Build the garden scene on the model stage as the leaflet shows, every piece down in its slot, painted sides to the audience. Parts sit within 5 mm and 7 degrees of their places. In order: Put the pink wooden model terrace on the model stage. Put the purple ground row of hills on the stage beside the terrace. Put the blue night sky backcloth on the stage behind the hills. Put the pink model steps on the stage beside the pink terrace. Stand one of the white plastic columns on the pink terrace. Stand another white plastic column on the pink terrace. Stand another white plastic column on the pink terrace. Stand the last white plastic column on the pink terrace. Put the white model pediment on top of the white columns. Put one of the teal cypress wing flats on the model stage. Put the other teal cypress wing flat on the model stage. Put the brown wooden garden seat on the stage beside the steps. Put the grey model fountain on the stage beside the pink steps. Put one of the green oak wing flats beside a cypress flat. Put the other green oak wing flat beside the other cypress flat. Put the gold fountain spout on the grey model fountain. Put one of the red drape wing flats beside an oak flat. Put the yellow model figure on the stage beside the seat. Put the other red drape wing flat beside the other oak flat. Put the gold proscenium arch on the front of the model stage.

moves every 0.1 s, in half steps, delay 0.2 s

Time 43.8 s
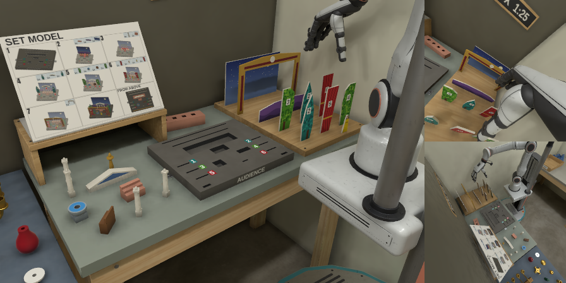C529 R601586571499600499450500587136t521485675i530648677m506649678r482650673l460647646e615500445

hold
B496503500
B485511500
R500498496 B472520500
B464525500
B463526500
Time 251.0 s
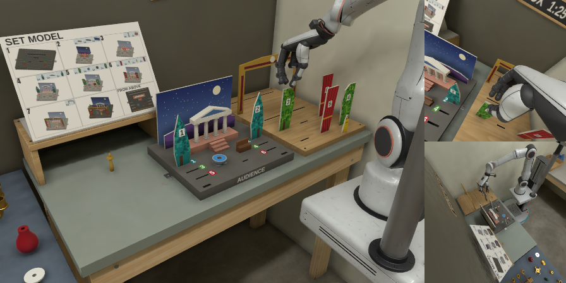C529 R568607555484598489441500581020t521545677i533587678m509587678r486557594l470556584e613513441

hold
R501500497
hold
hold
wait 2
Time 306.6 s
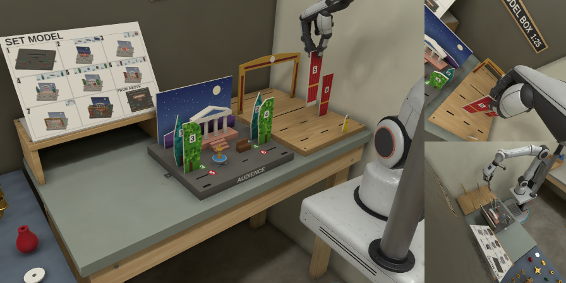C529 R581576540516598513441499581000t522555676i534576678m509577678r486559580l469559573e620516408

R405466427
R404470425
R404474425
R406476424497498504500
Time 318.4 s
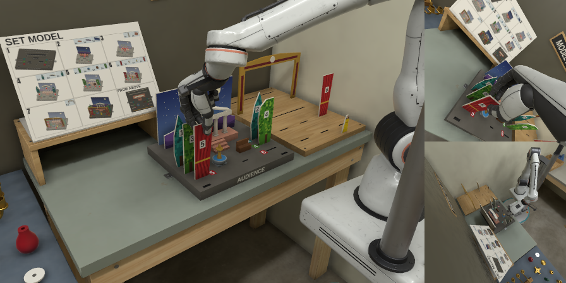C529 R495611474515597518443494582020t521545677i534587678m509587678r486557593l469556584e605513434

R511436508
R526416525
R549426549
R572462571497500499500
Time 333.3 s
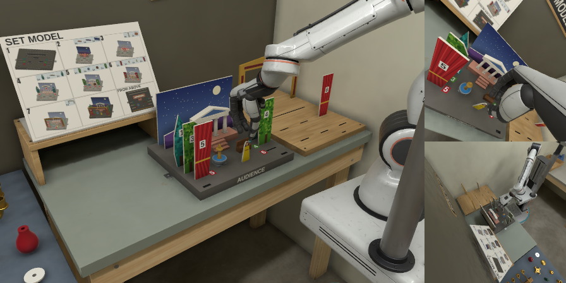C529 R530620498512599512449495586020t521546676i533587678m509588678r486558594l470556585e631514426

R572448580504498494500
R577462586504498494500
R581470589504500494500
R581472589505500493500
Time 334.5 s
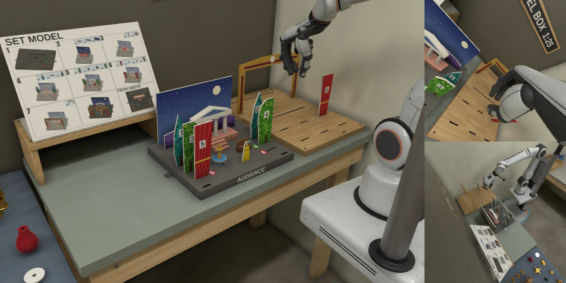C529 R578594549522596517444498583020t521546676i533587678m509588678r486558594l470556585e618514419

R581474585505498493500
R579474586505498493500
R579482586505498493500
R580498587505498493500
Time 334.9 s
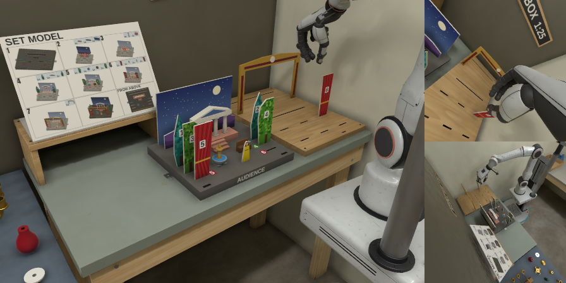C529 R595588568526595519442499582020t521546676i533587678m509588678r486558594l470556585e614512432

R568530573504500494500
R548570550504500494500
R525586528
R509576509
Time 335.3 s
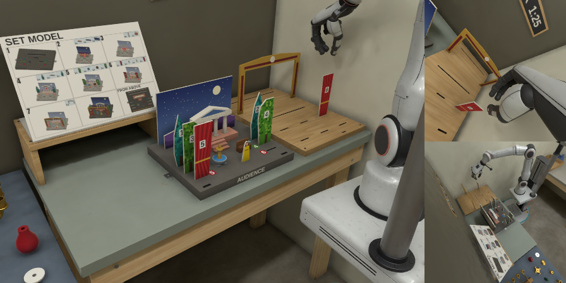C529 R611591585529593521441500581020t521546676i533587678m509588678r486558594l470556585e614514447

R502548499
R498520496
R498504496
hold
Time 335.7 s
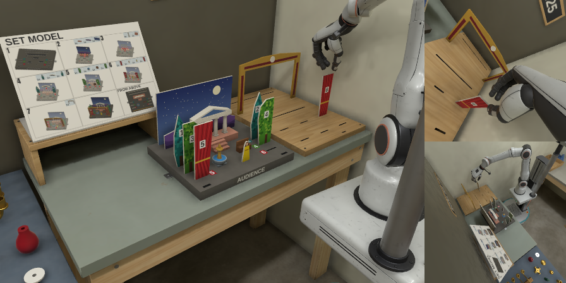C529 R613604588530593522441500581020t521546676i533587678m509588678r486558594l470556585e614514451

hold
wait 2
R498500496
hold
R498498496
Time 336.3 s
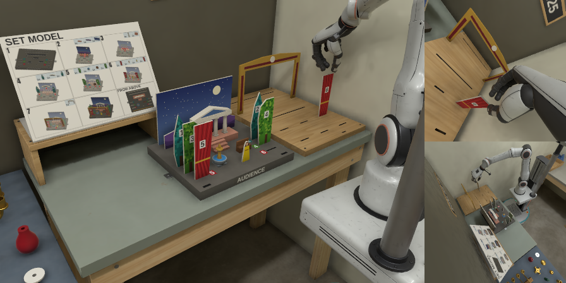C529 R613605588530593522441500581020t521546676i533587678m509588678r486558594l470556585e614514451

hold
hold
hold
hold
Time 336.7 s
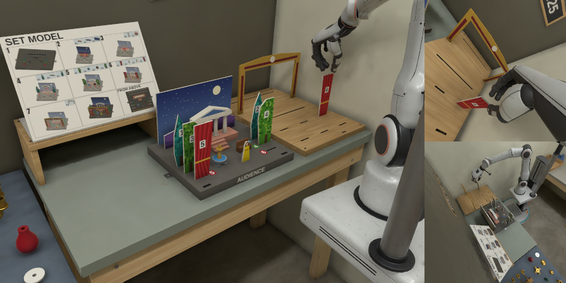C529 R613605587530593522441500581020t521546676i533587678m509588678r486558594l470556585e614514450

hold
R502518499
R501536497
R501542497498500501500
R501530497
R501514497
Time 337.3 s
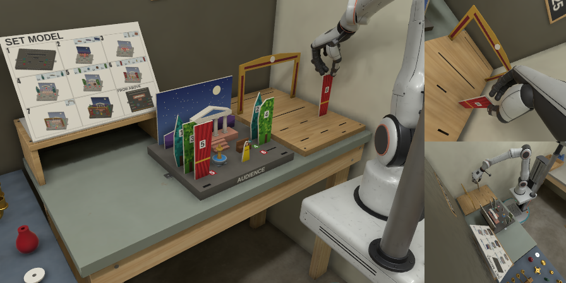C529 R613611587530593522441500581020t521546676i533587678m509588678r486558594l470556585e614514452

R501504497
hold
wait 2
Rt500504500i500496500m500495500
hold
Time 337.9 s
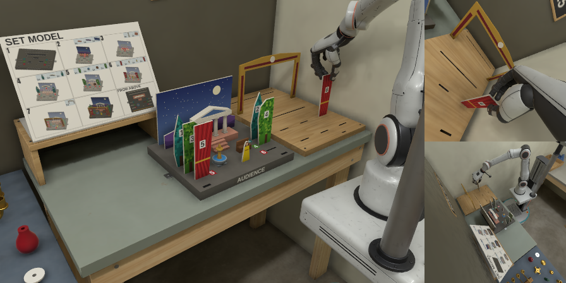C529 R613613587530593522441500581020t521546676i533587678m509588678r486558594l470556585e614515453

Ri500495500m500495500
Rt500503500i500495500m500495500
Rt500503500i500495500m500495500
Rt500503500i500495500m500494500
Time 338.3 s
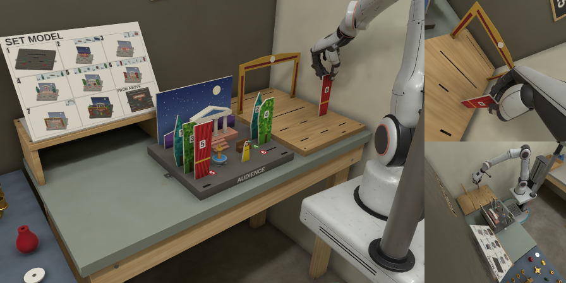C529 R613613587530593522441500581010t521550676i534582678m509581678r486558594l470556585e614515453

Rt500503500i500495500m500494500
Rt500503501i500495500
Rt500503499i500499499m500499499
Rt501509496i499498498m499497497r500500497l500500497
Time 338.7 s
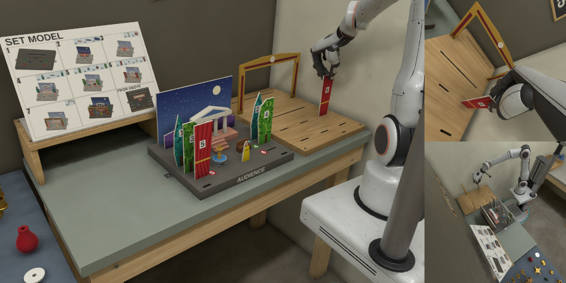C529 R613613587530593522441500581002t521552677i534576678m509575679r486558594l470556585e614515453

Rt502515494i498495497m499494496r500500496l501500496
Rt502515495i498494498m499493496r500500496
R501488497r500500496l501501496
R501470497t501513496i499494498r500500496
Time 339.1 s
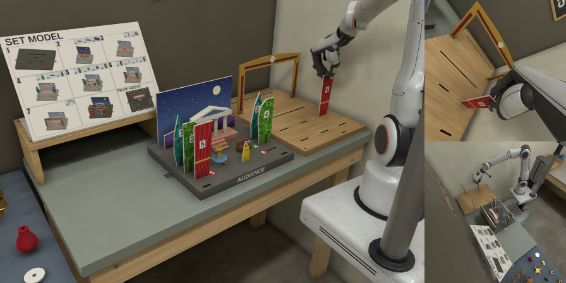C529 R613613587530593522441500581000t521554676i533576677m509576677r486557590l470556581e614515453

R495450494r500500496l501501497
R484434481r500501496l500501497
R466436459500498500500
R445456431r499501496l500501497
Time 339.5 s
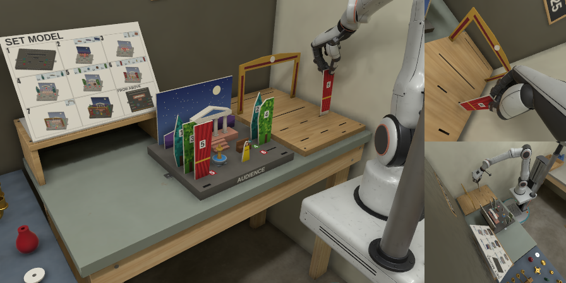C529 R611604586530593522441500581000t521554676i533576678m509575677r486558585l470557577e614514448

R430476414
R425482408500500500500r499501497l500501497
R425484408
R425484410499498503500r500502498
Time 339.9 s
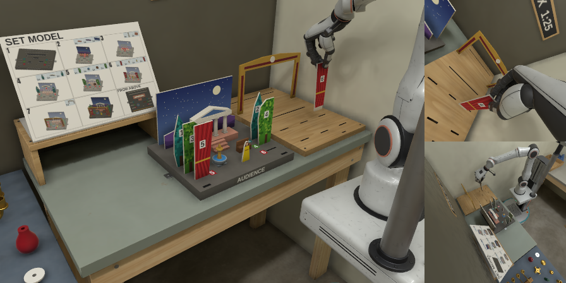C529 R598597569530593523441499580000t521554676i533576678m508575677r486559581l469559574e614513431

R425486410
R426486407
R425486408
R425486410
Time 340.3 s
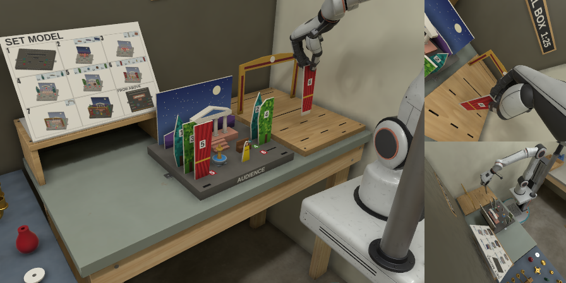C529 R581593550530592524440498580000t521554676i533576678m508575677r486560580l469559572e620515415

R423486409
R425486408498498501500
R425494408
R426508412
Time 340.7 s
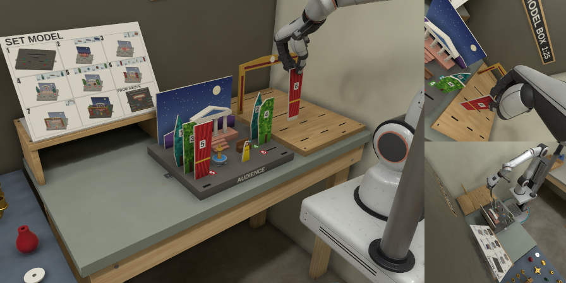C529 R565590530530592525440498580000t521554676i533576678m508575677r486560580l469559572e632518410

R437532424496500502500
R457562450
R477572471
R489558488496498502500
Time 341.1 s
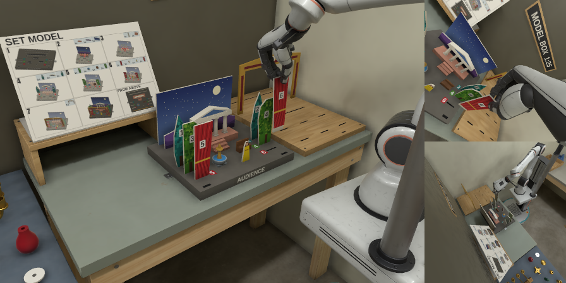C529 R552596515530592525441497580000t521554676i533576678m508575677r486560580l469559572e639518416

R498536496
R500516500
hold
hold
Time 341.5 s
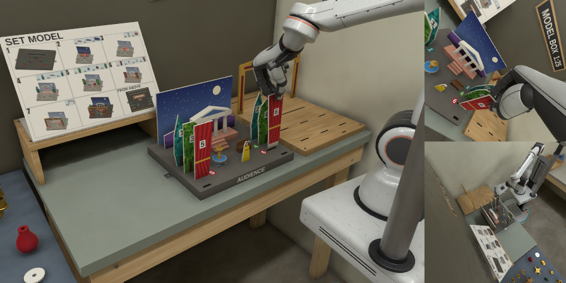C529 R551605514529593524440498580000t521554676i533576678m508575677r486560580l469559572e637517417

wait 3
R503498501
R504498503
hold
hold
